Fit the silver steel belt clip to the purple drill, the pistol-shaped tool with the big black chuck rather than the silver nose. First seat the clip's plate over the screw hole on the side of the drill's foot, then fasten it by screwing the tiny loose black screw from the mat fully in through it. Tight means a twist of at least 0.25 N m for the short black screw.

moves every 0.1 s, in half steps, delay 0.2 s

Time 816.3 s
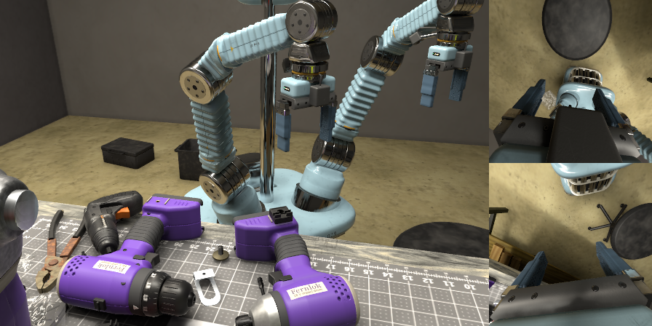C524 R527573441500600500586500550094e474549489 L614566491500600500414500450094e596549558

R499498503 L499498503
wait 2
R500490500e501494497 L500490500e501494497
R500476500e501480497 L500476500e501480497
R500458500e502464499 L500458500e499464498
R499444503e504454499 L499444503e498454494
R499438503e505452496 L499438503e494452494
R499442503e503452497 L499442503e496452495
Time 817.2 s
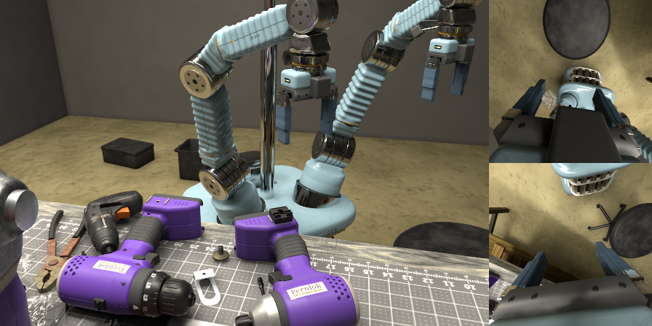C524 R527567440500600500586500550094e474543489 L614560491500600500414500450094e596543557

R500448500e504452499 L498446501e497452499
R501448502e502452499 L501448502e499452498
R501450502e500452500 L501450502e504452499
R499460503e494450502 L498460501e506452506
R498478501e495466504 L498478501e506468506
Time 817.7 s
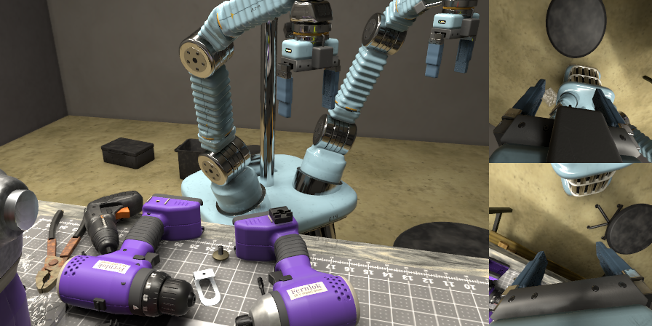C524 R527555440500600500586500550094e475533489 L614548491500600500414500450094e595533556

hold
hold
hold
hold
R492498488497502499460 L490498495492506503460
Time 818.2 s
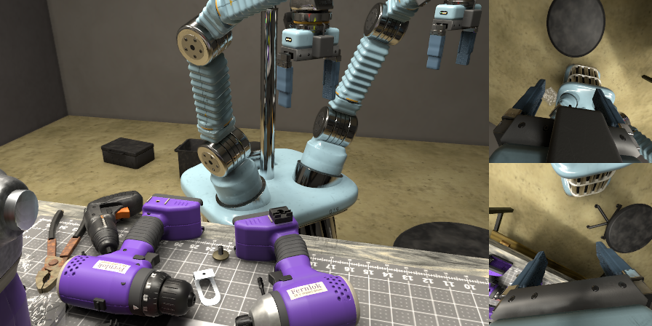C524 R527551440500600500586500550094e474527489 L614544491500600500414500450094e596527557

R481500470495504498460 L480502486484514503460
R464504445490508495460 L462504471470526506460
R452506421485510494470 L448508459459536510500
R441508402481512494500 L432508449449544513460
R438510392480514492500 L426508443444550515470
R434510387478514491500 L419508441440552516500
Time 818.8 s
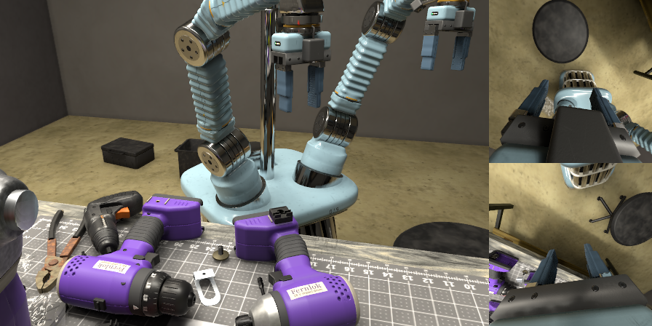C524 R521553430503600495589500546045e472527489 L608546486495599484407489464076e596526564

R434510387478514491500 L419508443438552517500
R433510385478514493500 L417506444438554517500
R434510387478516493500 L418504446438554517500
R439508394478514493500 L419504447438554517500
R443506407481512494500 L417502450438552517500
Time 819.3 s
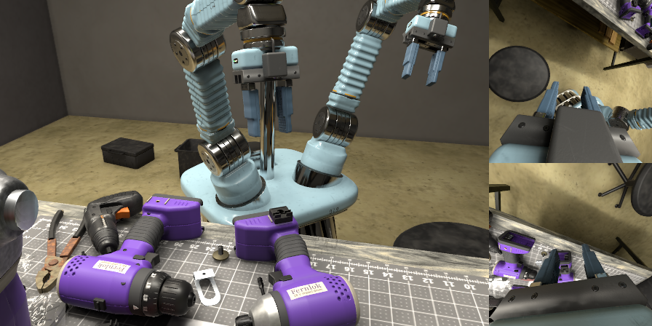C524 R506556403508597478593501536044e471530483 L589549472468579448405472516046e595526578

R457504430485510494500 L420502451437552515500
R471502451490506497500 L421502453437552515500
R485500475493504498500 L429504459442548516500
R495498491 L437502464450542515500
L452500476461532511500
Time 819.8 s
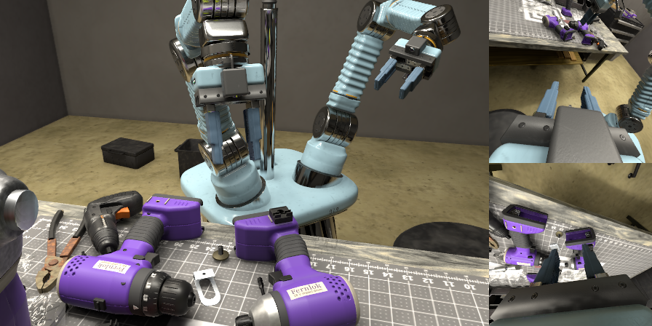C524 R494558383510593465596500527044e471534475 L570551459434543439427483566046e596526574

L468498486473522507500
L484498495
L494496500494504502500
hold
hold
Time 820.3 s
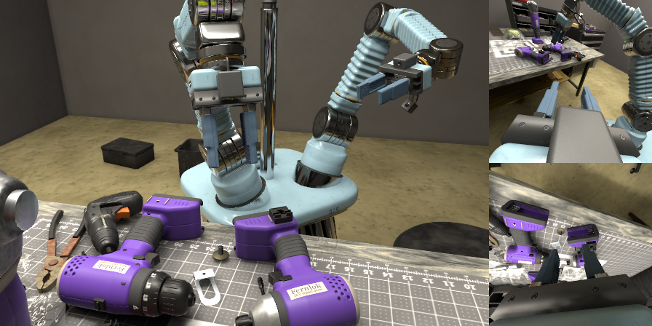C524 R493558381510593464596500526044e471534475 L559551453418521448446500584046e598527563

hold
hold
R501494502
R501492504 L501494504
hold
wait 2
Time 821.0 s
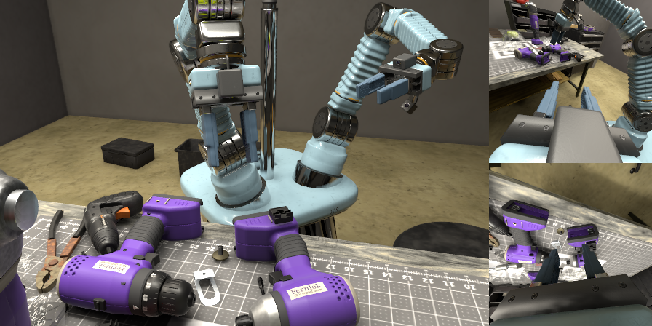C524 R493558382510593464596500526044e471534475 L559551453417521448447500585046e598527563

R493504492
R487516479
R473532458
R466544444
R459552436
R460550438
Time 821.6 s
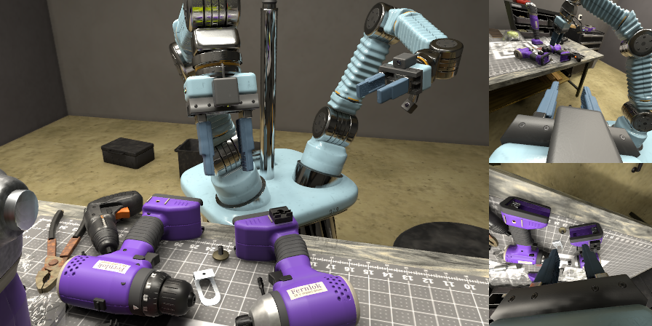C524 R491561378510593464596500526044e471536472 L559551453417521448447500585046e598527563

R466538450
R478524467
R490510484
hold
hold
